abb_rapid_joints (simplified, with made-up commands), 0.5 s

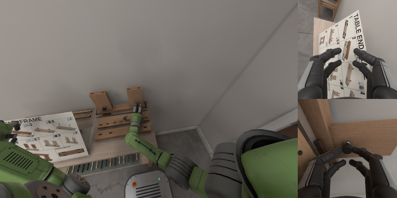R joints -43 -28 78 24 62 69 -88, 583 -17 940, 97 -25 -2, 0 -5 100, 21, tips 18 -18 146, 18 18 146, -18 12 145, -18 -11 145. L joints 50 -27 81 92 135 126 -94, 376 551 1131, 45 54 -71, 88 -13 46, 29, tips 18 23 147, 18 -23 147, -18 -23 147, -18 22 146. Torso joints 709. Base. Camera 109 -12 1553, 65 -12 -75, -17 -98 0
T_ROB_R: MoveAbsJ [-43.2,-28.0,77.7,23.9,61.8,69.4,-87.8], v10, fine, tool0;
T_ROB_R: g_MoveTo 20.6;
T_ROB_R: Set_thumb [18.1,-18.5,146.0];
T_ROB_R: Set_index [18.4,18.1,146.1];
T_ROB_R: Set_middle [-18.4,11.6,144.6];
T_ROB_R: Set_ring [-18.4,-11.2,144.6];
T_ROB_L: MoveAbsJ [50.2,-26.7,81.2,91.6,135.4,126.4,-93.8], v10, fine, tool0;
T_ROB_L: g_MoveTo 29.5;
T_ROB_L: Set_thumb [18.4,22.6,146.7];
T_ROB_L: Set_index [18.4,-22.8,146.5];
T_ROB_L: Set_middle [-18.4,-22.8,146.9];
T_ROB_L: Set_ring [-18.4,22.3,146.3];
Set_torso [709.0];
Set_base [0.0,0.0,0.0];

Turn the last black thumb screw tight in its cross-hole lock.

T_ROB_R: MoveAbsJ [-42.4,-31.5,78.5,30.8,72.9,63.6,-67.7], v60, fine, tool0;
T_ROB_R: g_MoveTo 3.1;
T_ROB_R: Set_thumb [18.0,10.9,130.8];
T_ROB_R: Set_index [18.4,-22.0,122.5];
T_ROB_R: Set_middle [-18.4,-20.3,124.8];
T_ROB_R: Set_ring [-18.4,21.2,124.8];
T_ROB_L: g_MoveTo 29.7;
T_ROB_L: Set_thumb [18.2,23.1,146.8];
T_ROB_L: Set_index [18.4,-23.0,147.1];
T_ROB_L: Set_middle [-18.4,-22.2,147.1];
T_ROB_L: Set_ring [-18.4,22.1,146.2];
